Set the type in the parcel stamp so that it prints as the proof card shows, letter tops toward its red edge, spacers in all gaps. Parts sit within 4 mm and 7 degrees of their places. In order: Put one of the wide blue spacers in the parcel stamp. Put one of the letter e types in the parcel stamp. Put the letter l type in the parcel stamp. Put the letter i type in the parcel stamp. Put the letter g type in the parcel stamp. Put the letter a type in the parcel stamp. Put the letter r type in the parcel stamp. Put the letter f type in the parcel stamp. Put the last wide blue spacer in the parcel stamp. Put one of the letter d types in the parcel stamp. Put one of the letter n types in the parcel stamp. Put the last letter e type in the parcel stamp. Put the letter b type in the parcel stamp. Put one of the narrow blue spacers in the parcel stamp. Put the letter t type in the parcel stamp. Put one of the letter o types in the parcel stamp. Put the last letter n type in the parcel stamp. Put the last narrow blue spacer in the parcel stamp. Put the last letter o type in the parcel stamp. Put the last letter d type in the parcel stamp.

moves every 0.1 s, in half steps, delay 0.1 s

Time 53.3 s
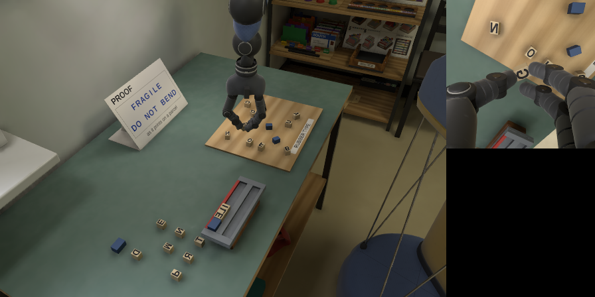C542 R508671464497600498598503520008t500483676i515520679m485509675e537549562

R488494416495406503500
R488494416495404503500
R487496418495406503500
R488496416494406501500e467492441
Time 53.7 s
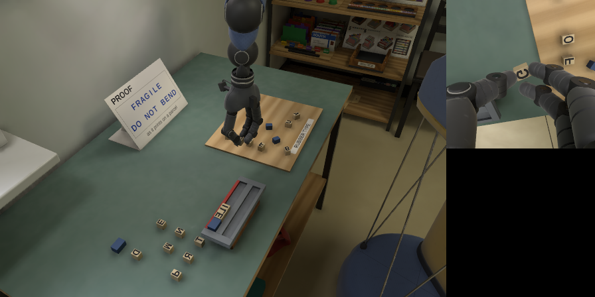C542 R505670446499600494561506579008t500483676i515520679m485509675e528547549

R488496416494406499500e466486434
R488496414494404499500e464486422
R488498416494406499500
R486498414494414497500
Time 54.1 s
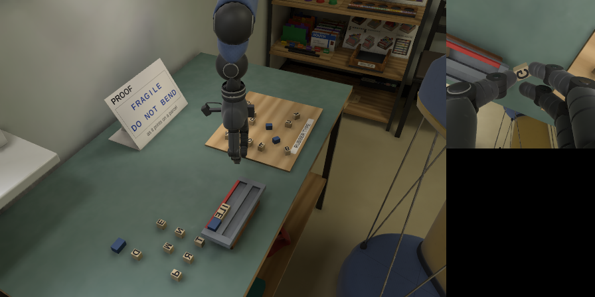C542 R502670431505599491505508600008t500483676i515520679m485509675e522544536

R487498418496426497500
R489498419498440500500
R490498425498456500500e478490412
R492500437498476500500
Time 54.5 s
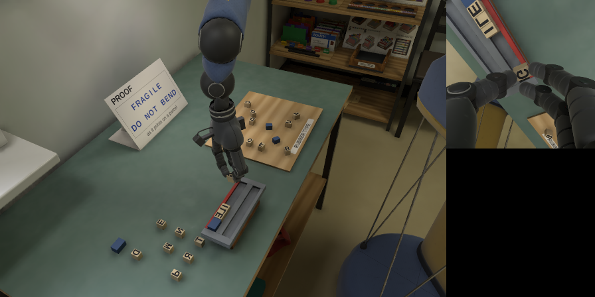C542 R499671411512599494448512585008t500483676i515520679m485509675e514541511

R495504452
R497508471
R499506484
R500504492
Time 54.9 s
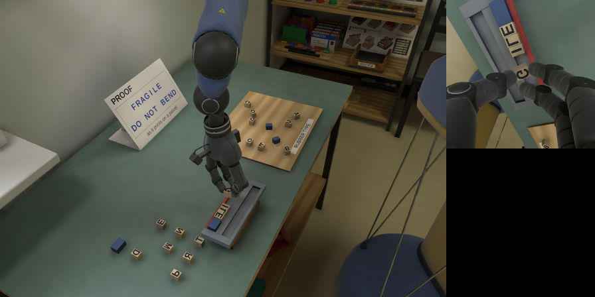C542 R497672403513599494442512581008t500483676i515520679m485509675e512542505

R503500496
hold
hold
R503508496500502500500
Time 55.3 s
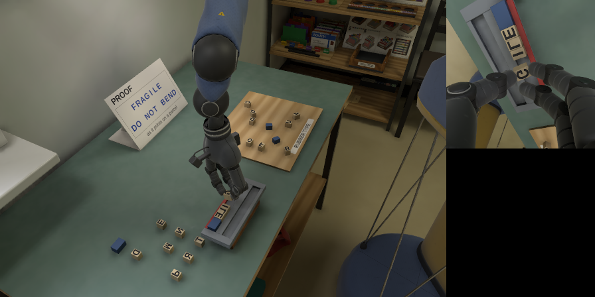C542 R497673402513599494443513581008t500483676i515520679m485509675e512542504

R501518494500502498500
R501518494500502498500
R501512496
R500510498
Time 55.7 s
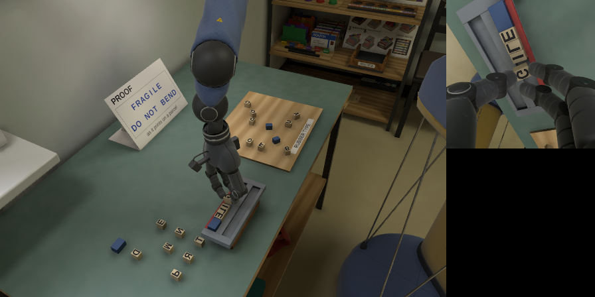C542 R497676401514599494444513582008t500483676i515520679m485509675e511545503

R500508500
R500508500
R500508500
R503506496504500509500
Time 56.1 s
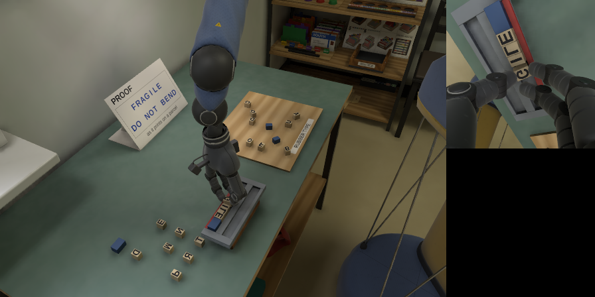C542 R497679401514599494444513582008t500483676i515520679m485509675e511547503

R507502495509500518500
R509504494512500521500
R507502493511500518500
R505500495506500511500
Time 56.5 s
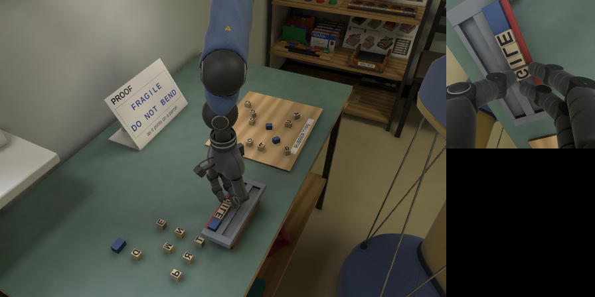C542 R497679401504600499443503582008t500483676i515519678m485509675e510544498

R503500496
hold
hold
R502498498
